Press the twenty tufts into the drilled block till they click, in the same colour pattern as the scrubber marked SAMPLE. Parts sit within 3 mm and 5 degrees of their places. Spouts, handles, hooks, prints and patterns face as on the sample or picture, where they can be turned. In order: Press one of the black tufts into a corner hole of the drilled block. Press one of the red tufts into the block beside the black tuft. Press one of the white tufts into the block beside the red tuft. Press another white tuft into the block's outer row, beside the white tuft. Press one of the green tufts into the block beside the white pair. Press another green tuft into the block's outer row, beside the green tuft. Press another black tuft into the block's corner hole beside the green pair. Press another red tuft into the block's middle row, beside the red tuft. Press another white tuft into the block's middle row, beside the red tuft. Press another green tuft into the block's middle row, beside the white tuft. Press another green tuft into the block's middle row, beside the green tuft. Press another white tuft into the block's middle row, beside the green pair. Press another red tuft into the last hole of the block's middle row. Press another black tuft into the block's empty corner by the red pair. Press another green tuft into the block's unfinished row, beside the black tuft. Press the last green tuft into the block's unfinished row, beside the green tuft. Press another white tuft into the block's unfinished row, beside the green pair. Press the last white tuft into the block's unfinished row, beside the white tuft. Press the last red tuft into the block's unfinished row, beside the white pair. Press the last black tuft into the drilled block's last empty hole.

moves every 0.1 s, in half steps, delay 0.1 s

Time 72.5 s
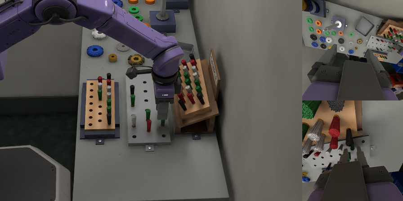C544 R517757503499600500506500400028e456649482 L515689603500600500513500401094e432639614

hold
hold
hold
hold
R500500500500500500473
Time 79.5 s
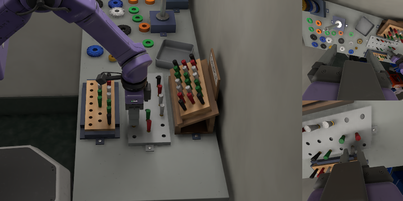C544 R496760502500600500506500400028e448639481 L515689603500600500513500401094e432639614

R500500500500500500473
hold
hold
hold
R500496500
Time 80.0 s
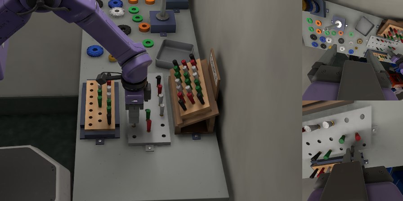C544 R496760502500600500506500400012e448639481 L515689603500600500513500401094e432639614

R500474500
R496446501
R471422509
R439412519
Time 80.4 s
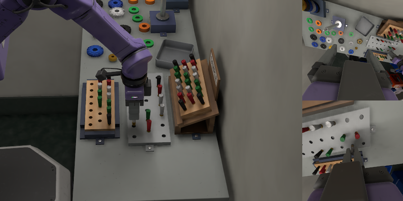C544 R496753502501600500506500400012e443635480 L515689603500600500513500401094e432639614

R408418530
R393434536
R393470536
R406506528
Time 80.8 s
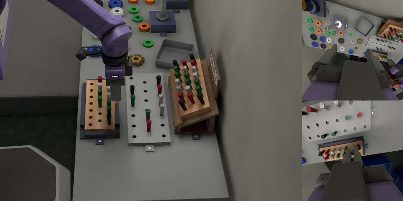C544 R479741508501600500506500400012e428625481 L515689603500600500513500401094e432639614

R437548519
R469570509
R491562504
hold
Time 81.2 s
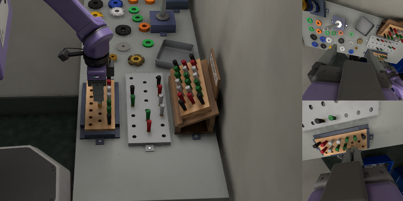C544 R471750510500600500506500400012e430626486 L515689603500600500513500401094e432639614

hold
hold
hold
R500508498
